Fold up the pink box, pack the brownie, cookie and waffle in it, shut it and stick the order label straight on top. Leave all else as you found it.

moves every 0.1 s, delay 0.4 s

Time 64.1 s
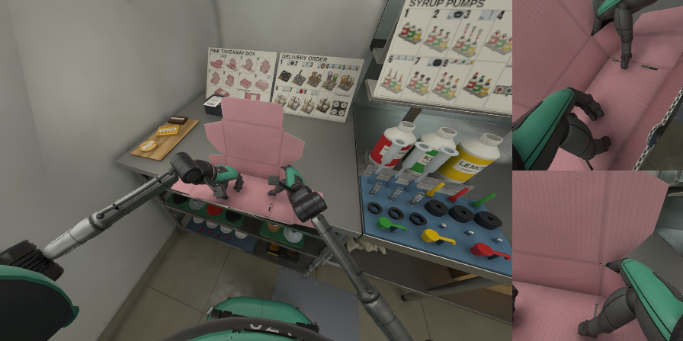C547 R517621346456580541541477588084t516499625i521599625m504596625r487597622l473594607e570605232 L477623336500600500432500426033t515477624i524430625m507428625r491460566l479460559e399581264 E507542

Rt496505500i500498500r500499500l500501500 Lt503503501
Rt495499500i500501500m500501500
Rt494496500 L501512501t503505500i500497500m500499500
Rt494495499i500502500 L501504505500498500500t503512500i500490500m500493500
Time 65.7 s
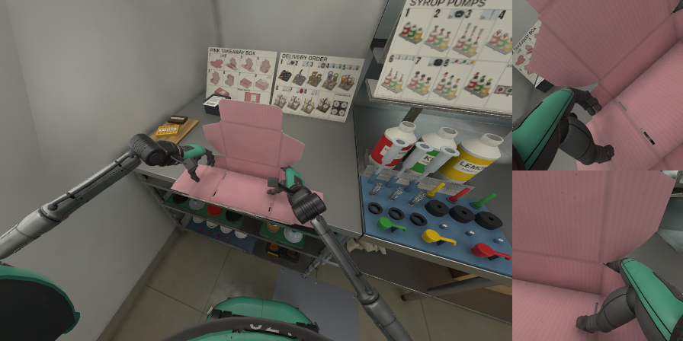C547 R517622345456580541541477588076t522505625i521597626m504594625r488591622l472592608e570605231 L450611351504599509459510410061t515491624i524415625m507415625r491460566l479460559e389571259 E507542

L526509507502500496500
L522505493502500497500
L514504484502501498500
L507502479503501499500
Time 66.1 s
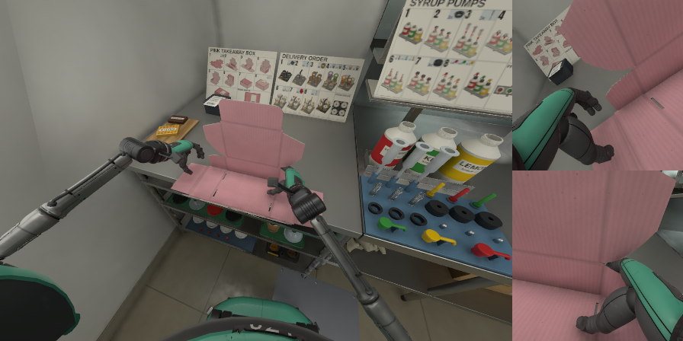C547 R517622345457580542541476588076t522505625i520598626m504594625r488591622l472592608e570605231 L442615365515598516467520408061t515491624i524415625m507415625r491460566l479460559e391574260 E507542

L503501477503501499500
L507500476504502500500
L512499477504502501500i500501500
L517499481
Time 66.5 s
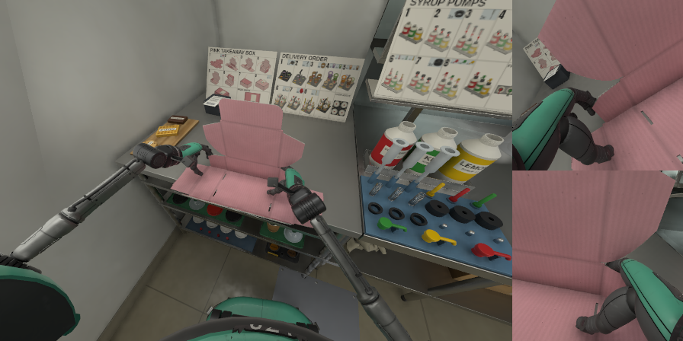C547 R517622345456580541541476588077t522504625i521598625m504594625r488591622l472592608e570605231 L450617363519596518468524408061t515491624i524415625m507415625r491460566l479460559e393578259 E507542

L520499485501501500500i501502500
L524500490501502500500
L526500496501502500500
L524502502501502499500
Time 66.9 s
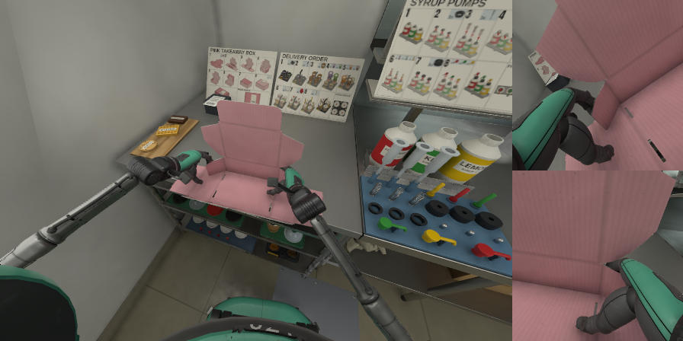C547 R517622345456580541541477588077t522504625i522598625m504594625r488591622l472592608e570605231 L453616352520595524466530411061t515491624i523415625m507415625r491460566l479460559e389577250 E507542

L522502506501503499500i501499501
L518503509
L515503510500502500500
L509502508i500499500
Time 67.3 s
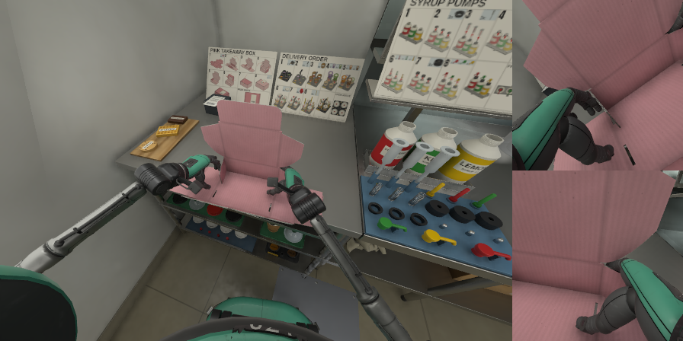C547 R517622345457580541540477588077t522504625i522598625m504594625r488591622l472592608e570605231 L462615347520595526465532412060t515491624i524417625m507415625r491460566l479460559e392581248 E507542

hold
hold
L501502502m500497500
Lm500497501
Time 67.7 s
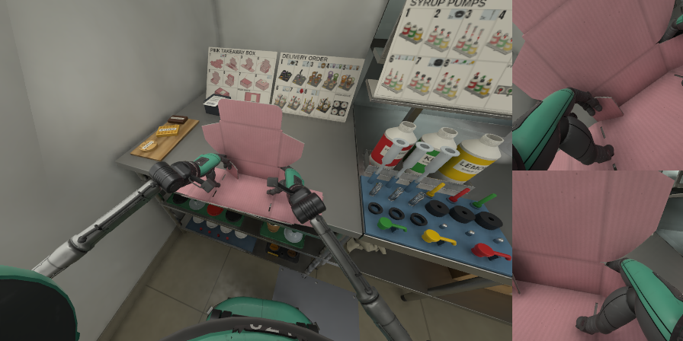C547 R517622345457580541541477588077t522504625i522598625m504594625r488591622l472592608e570605231 L469616349522594526462533413059t515491624i524416626m506417625r491460566l479460559e397585252 E507542

L499501502
L483498499499499500500i500500499
R499514501 L465495496497497501500m500497500
L459490499494498504500m500499500
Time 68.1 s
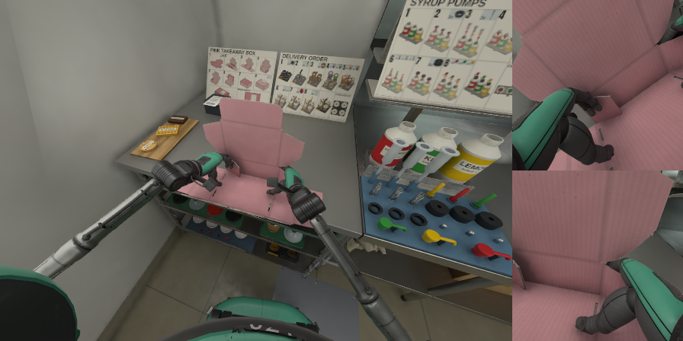C547 R517622345457580541541476588077t523504625i522598625m504594625r488591622l472592608e570605231 L470616350522594526462533414059t515491624i524416626m506417625r491460566l479460559e398585252 E507542

L462485504491500508500m500501499
L469477497491502510500
L476472484492505510500
R499514500 L483478478494505507500
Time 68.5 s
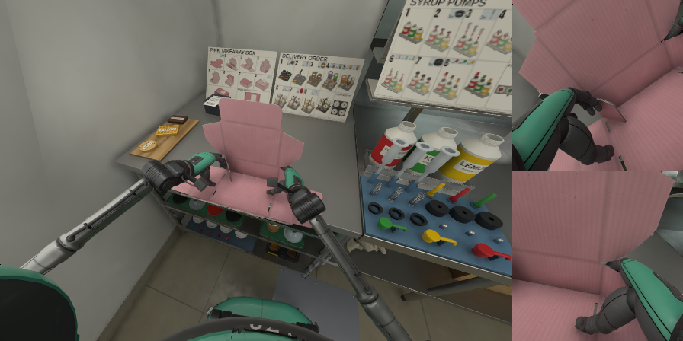C547 R517622345456580541541476588078t523504625i522598625m504594625r488591622l472592608e570605231 L462614349521594525463531412060t515491624i524416625m506414626r491460566l479460559e392580250 E507542

L488488478497504504500
L492495480498503502500e486468481
L494497477498504501500e497505469
L489502468499504500500e509540447
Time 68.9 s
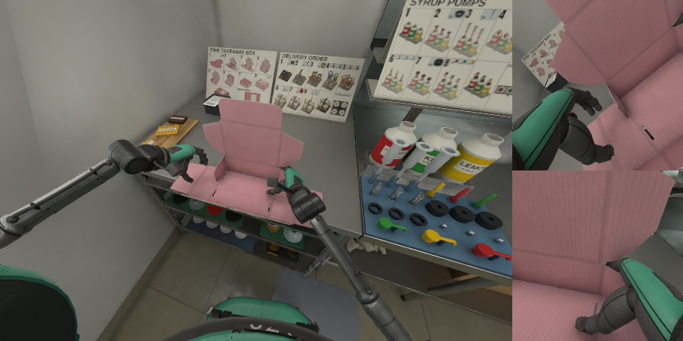C547 R517622345456580541541477588078t523503625i522598625m504594625r488591622l472592608e570605231 L448604345509599514458517411060t515491624i524416625m506415625r491460566l479460559e382564251 E507542

L483505460500503500500e517546432
L481508458501502499500
L484511462502501498500
L490518471503497496500
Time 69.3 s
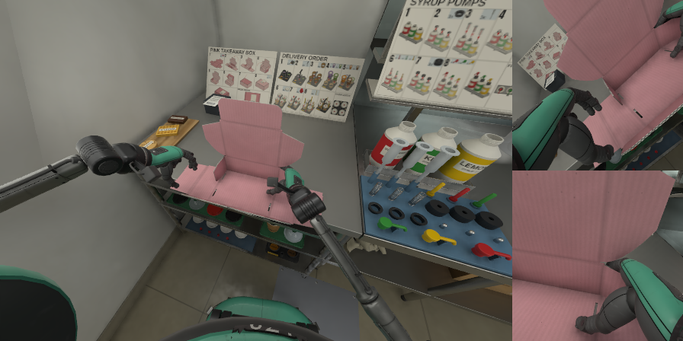C547 R517622345456580541541476588077t523504625i522598625m504594625r488591622l472592608e570605231 L443600334506599511452513413060t515491624i524416625m506415625r491460566l479460559e376553243 E507542

L496523481504494493500
L500528492505492491500
L504532501507491490500
L506534509510492489500
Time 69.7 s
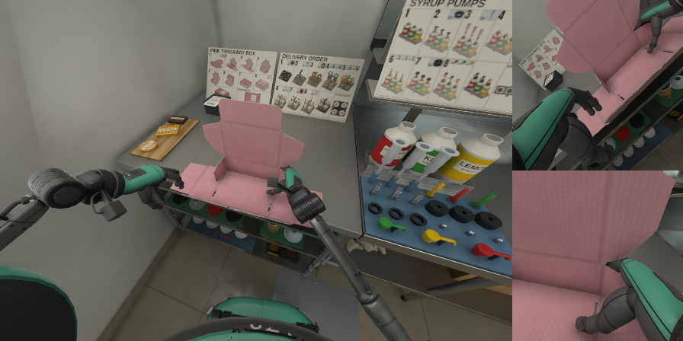C547 R517622345456580541541476588077t523504625i522598625m504594625r488591622l472592608e570605231 L436602316509599514450517415060t515491624i524416625m506415625r491460566l479460559e385568216 E507542

L508533514512494489500
L509531518513496490500
L508527520512497492500e493503513
L506515522507499495500e490504518
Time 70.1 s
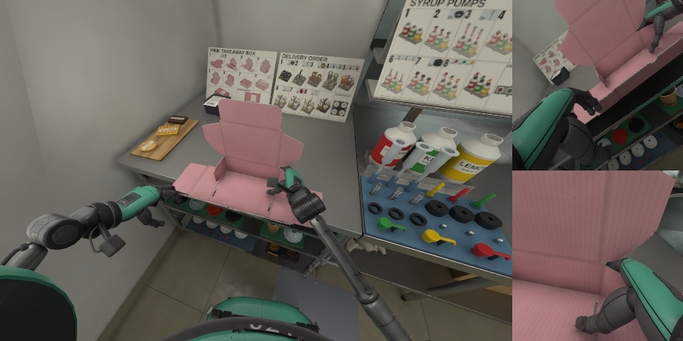C547 R517622345456580541541476588077t523504625i522598625m504594625r488591622l472592608e570605231 L436613311520595524462530413060t515491624i524416625m506415625r491460566l479460559e397574199 E507542

L508501524501502498500
L511491524494504499500m500500501
L513487523490505501500
L515485520487504504500
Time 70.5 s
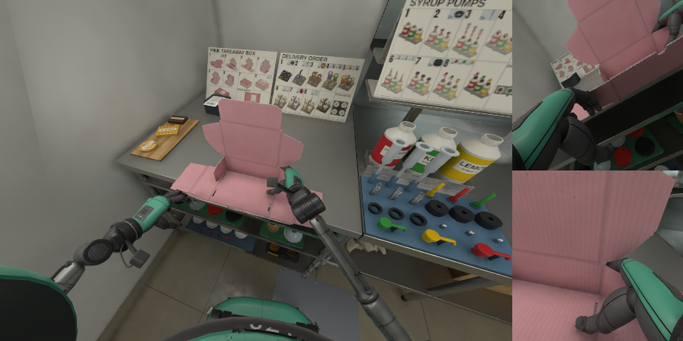C547 R517622345457580541541476588077t523504625i522598625m504594625r488591622l472592608e570605231 L439625318531585542473550418060t515491624i524416625m506416625r491460566l479460559e399578200 E507542

L518485516486502505500
L521487511488500506500i500498500
L522489507492498507500
L515494505495498505500i500497501
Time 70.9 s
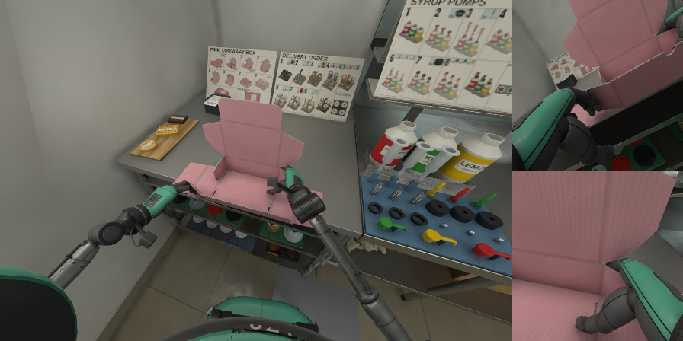C547 R517621345457580541541476588077t523504625i522598625m504594625r488591622l472592608e570605231 L443622327535587536470547417059t515491624i524417625m506416626r491460566l479460559e397582211 E507542

hold
hold
Li500499500
hold
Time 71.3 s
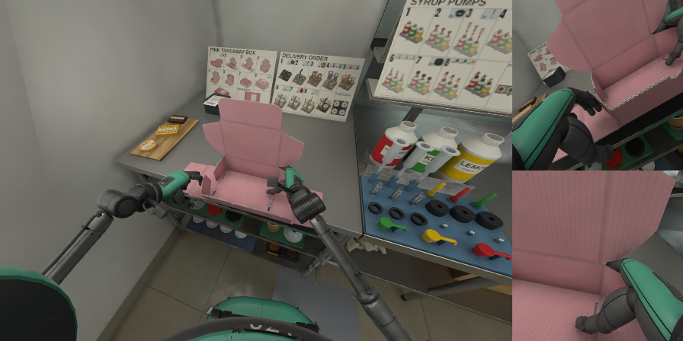C547 R517621345457580542541476588077t523504625i522598625m504594625r488591622l472592608e570605231 L451617330527594521467529410060t515491624i524417625m506416626r491460566l479460559e399588223 E507542

hold
Li500500499
L502502503
Li501500499
L501502503500500500500
Li501499500
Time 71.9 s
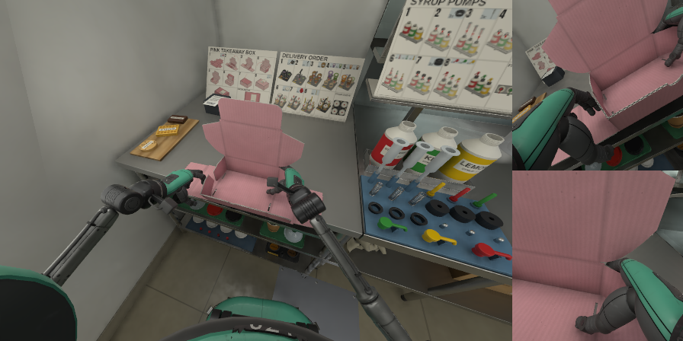C547 R517621345456580542541476588077t523504625i522598625m504594625r488591622l472592608e570605231 L452616331525595519467527410061t515491624i523415626m506416626r491460566l479460559e399588224 E507542

hold
hold
L509499500498497502500t500494500i500507500m500506499
L517497498497494504500t500489500i500512500m500512499
L519498498497493506500t500488500i500513501m500512500
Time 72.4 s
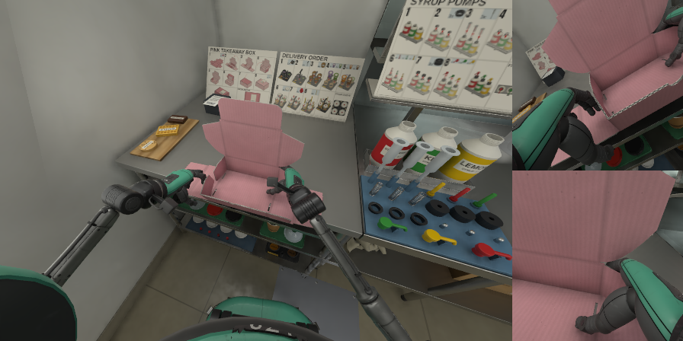C547 R517621345456580542541476588077t523504625i522598625m504594625r488591622l472592608e570605231 L452616331526595520467528410060t515491624i524416625m506416626r491460566l479460559e399589224 E507542

L516499498498493506500t500489500i500512500m500512500
L512499499498495504500t500490500i500510500m500510500
L510500499498497502500t501503500i500507500m500505500
L508500500t501499500i500501500m500500499
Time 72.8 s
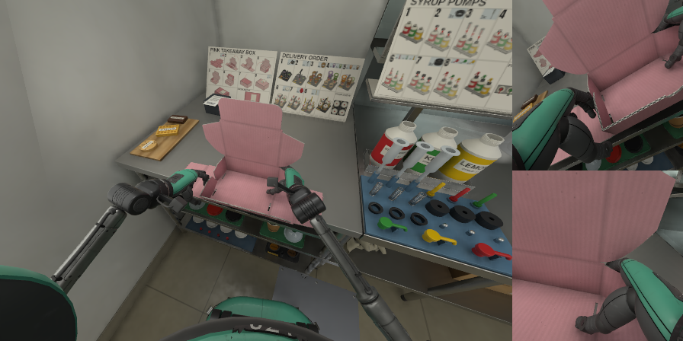C547 R517622345457580541541476588077t523504625i522598625m504594625r488591622l472592608e570605231 L456615330521596519471524407044t515484624i524424625m506424625r491460566l479460559e402591225 E507542

L507501501499500501500t502494498i500501499m500500499r499500499l500500499
L506501501498500502500t501487498i500501499m500502499r500500497l500500497
L506501501t501490498r500500497l501500497
L506500501499500501500i499503499r500500497
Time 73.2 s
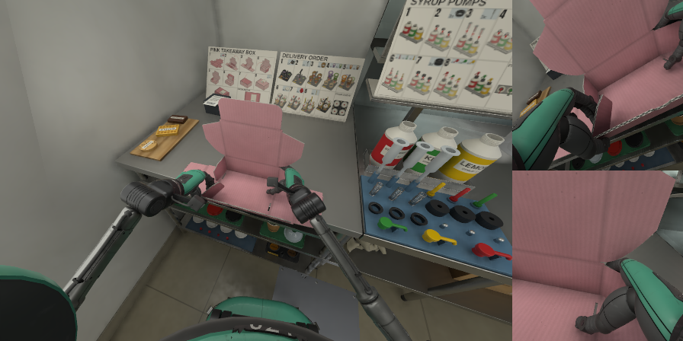C547 R517621345457580541541476588077t523504625i522598625m504594625r488591622l472592608e570605231 L460614328515597518477521405030t514480625i524434626m506435625r491460566l479460559e408595227 E507542

L505500500499500501500i499505499m500502500r500500497l501499498
L505500500498500501500t502495499r500500497l500500498
L505501500t502493499i500506499m500504499r500500497l500500498
L503501501499500501500t502493499r500500497l500500498
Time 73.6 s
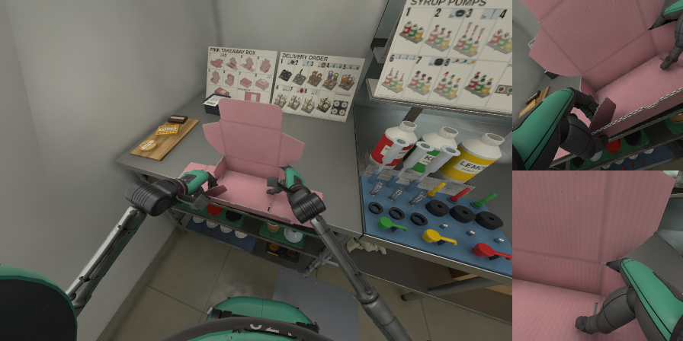C547 R517621345456580541541476588077t523504625i522598625m504594625r488591622l472592608e570605231 L462614328513598516476519405024t514473624i524433625m506436624r490460563l479460557e409596228 E507542

L502501502t502492498i500504499m500503499l500499498
Li500504500m500502500r500499498l500499498
Li500504499m500502500
Lt501494499i500505499m500502500r499499498l500499499
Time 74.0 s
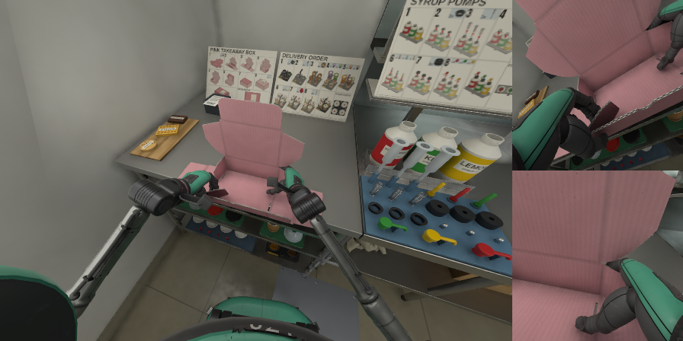C547 R517621345456580541541476588077t523504625i522598625m504594625r488591622l472592608e570605231 L463614327511598514476517404017t514471623i523438624m506439624r490460560l479460554e410597229 E507542

Lt501495500r499499499l500499499
Lt501496500i499503500
Lt501497500i500501500m500500501r500498500
L501500502500501501500t501499500m500499501r500499500
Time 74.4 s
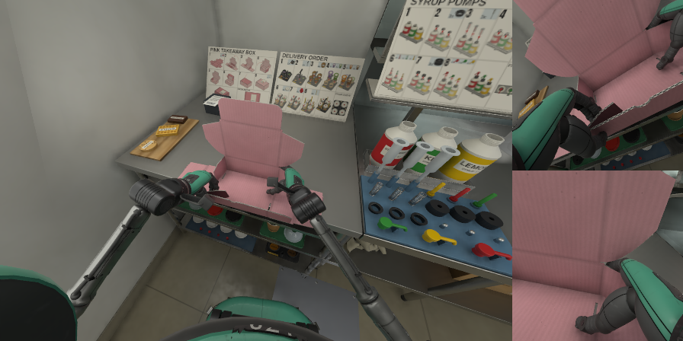C547 R517621345456580541541476588077t523504625i522598625m504594625r488591622l472592608e570605231 L463614327511598514476516404012t514468623i524440625m506442623r490459557l478459552e410597230 E507542

L498494504499506503500t501500500r500501500
L494487506499511504500t500500499i500500499m500500499r500501500
L490481508499512505500t499500499i500499499m500499499
L487477508499512504500t499500500i500498500m500498500
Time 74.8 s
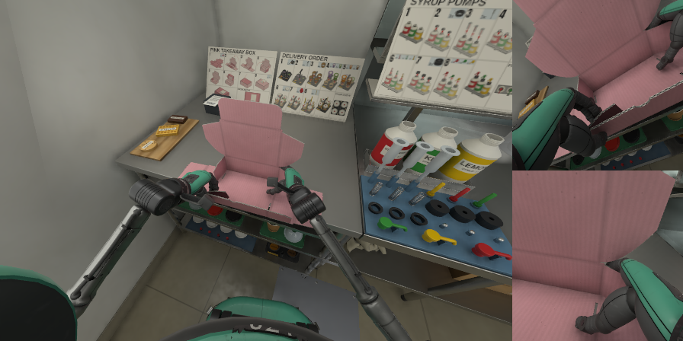C547 R517622345457580542541476588077t523504625i522598625m504594625r488591622l472592608e570605231 L463614327511598514476516404012t514468624i524441625m506443624r490457557l478458551e410597230 E507542

L482471510500512502500t499500499i500498500m500497500
L477469511502511500500t500503500i500493501m500492501r500500501l500501501
L468482514503507499500t501511500i500487500m500486501r500500503e487488493
L463500517504503497500t501516501i500483501m500481502r500501503l501502505e495496483
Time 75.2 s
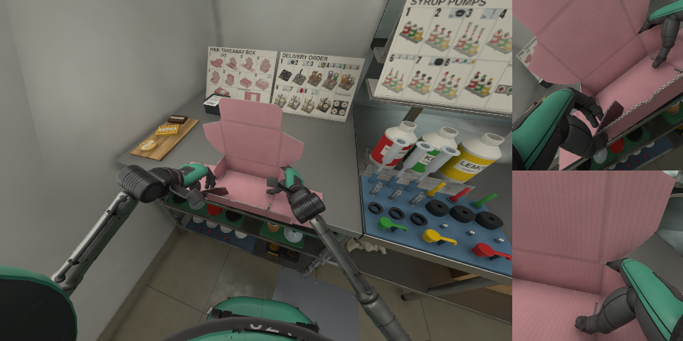C547 R517622345457580542541476588077t523504625i522598625m504594625r488591622l472592608e570605231 L460608328507599512461514409017t514472624i524439624m506442623r490458557l478458551e404593235 E507542

L468517515507500496500t501515500i500485500m500483501r500501507l500501503
L479529511509498495500i500490500l501502504
L493537505512496493500t500504500m500495500l501502503
L504540501515496492500r500500502l501501503
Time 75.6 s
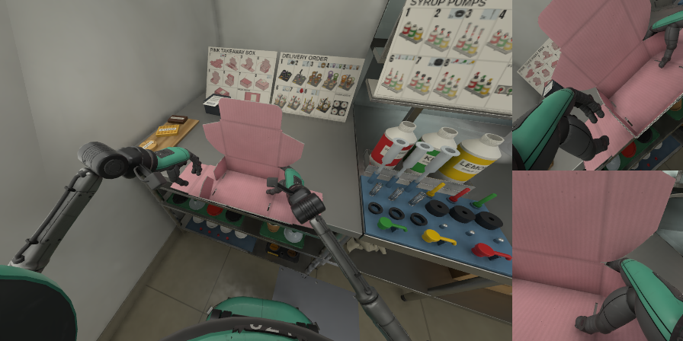C547 R517622345457580542541476588077t523504625i522598625m504594625r488591622l472592608e570605231 L448598333508599515450517415034t514479624i524429625m506430624r490459559l478459552e396587239 E507542

L506538498516499491500
L504534498515502491500r500500501
L501530500514503492500l500499501
L500526504513503493500
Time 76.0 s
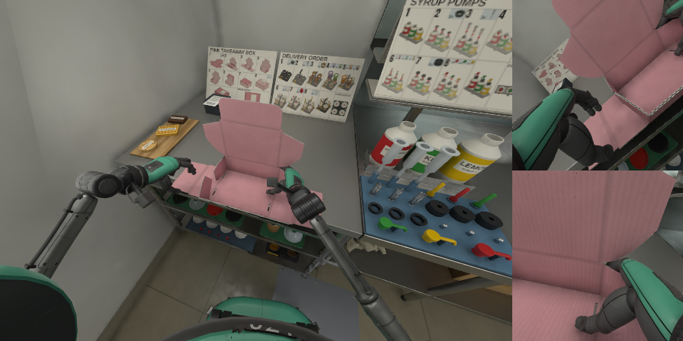C547 R517622345456580542541476588077t523504625i522598625m504594625r488591622l472592608e570605231 L441610336517594530455535418059t515491624i524416625m506416625r490460565l479462557e401590227 E507542

L502519510509502495500
L505510515506502497500
L508504518
L507499519
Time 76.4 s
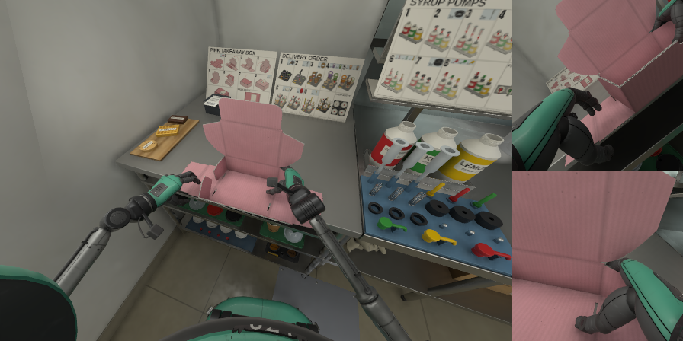C547 R517622345457580542541476588077t523504625i522598625m504594625r488591622l472592608e570605231 L442623336529582549458557429060t514491624i524416625m506416625r490460566l479461559e405591215 E507542

L505490514500499501500
L503483507
L504477502501497503500
L506474501501496504500t501499500
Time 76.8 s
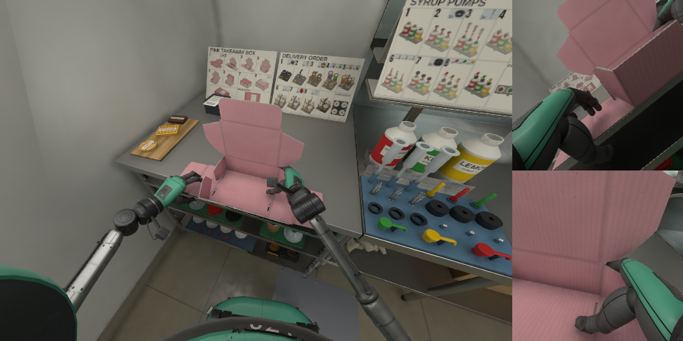C547 R517622345457580542541476588077t524504625i522598625m504594625r488591622l472592608e570605231 L444626342534577555459564435060t514491624i524416625m506416625r490460566l479461559e410595219 E507542

L513473500502495505500
L518474499502493506500t501498500
L523477496501492507500t501497500
L524481496501493507500t501496501
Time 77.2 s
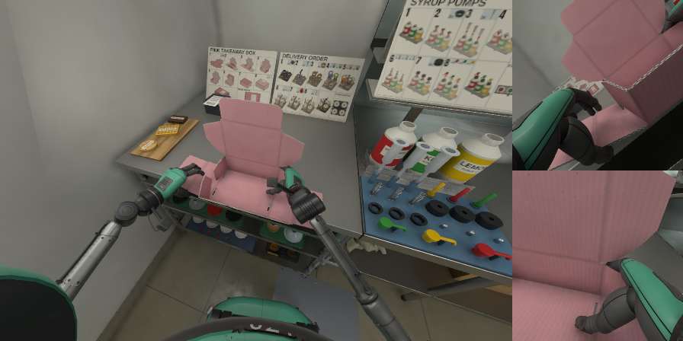C547 R517622345457580542541476588077t524504625i522598625m504594625r488591622l472592608e570605231 L445618344530577557460564434061t514492624i524416625m506416625r490460566l479461559e406593221 E507542

L516489498501495504500t502495501
Ll500500501
Lt504492500
L500503502498501499500t505491500
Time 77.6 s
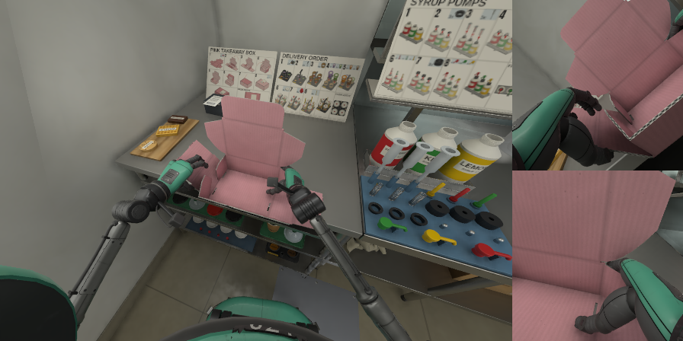C547 R517622345456580542541476588077t524504625i521599625m504594625r488591622l472592608e570605231 L452607342517577561460562432063t513494624i524416625m506416625r490460566l479461559e415598218 E507542

L489511505493503496500l500501500
L477520506489504492500t505492500e465487508
L474521500486502491500e469486503
L478516490485500492500e479487495
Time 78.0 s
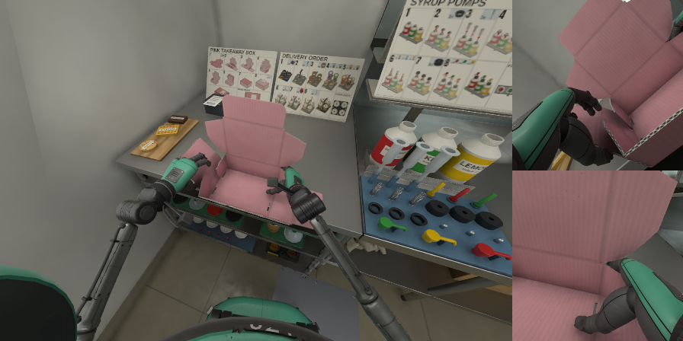C547 R517622345456580542541476588077t524504625i521599625m504594625r488591622l472592608e570605231 L454605341513577562461562432063t513494624i524416625m506416625r490460566l479461560e424601216 E507542

L482507477486498493500e487487482
L482498468488497494500t499503500e492486471
L481493462489496495500t498505500
L483491463490496495500t497505500
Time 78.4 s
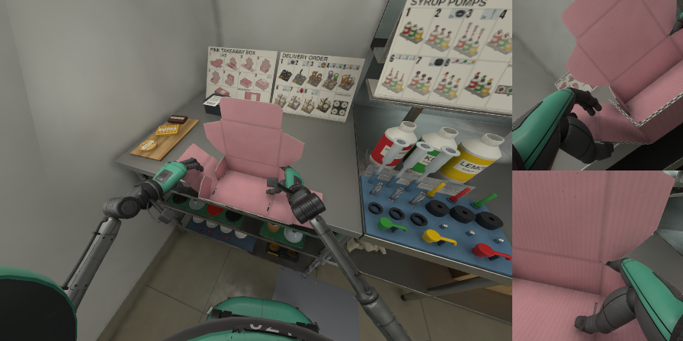C547 R517622345457580541541476588077t524504625i522598625m504594625r488591622l472592608e570605230 L446612340524584549464554424055t517486624i524416625m506416625r490460566l479461560e413597219 E507542

L490495477494497497500
L497499493
hold
hold
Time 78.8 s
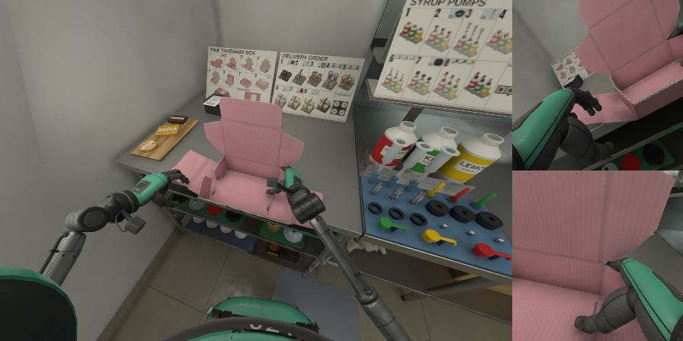C547 R517622345456580541541476588077t524504625i522598625m504594625r488591622l472592608e570605231 L437611325530589535473543414058t516489624i524416625m506416625r490460566l479461560e409591209 E507542

L499513503496499493500t500502500i500498500m500498500
L497525503493498487500t500508500i500492500m500492500
L496529503493497484500t500513500i500487500m500487500
L496529503493496484500t500515500i499489501m500485500
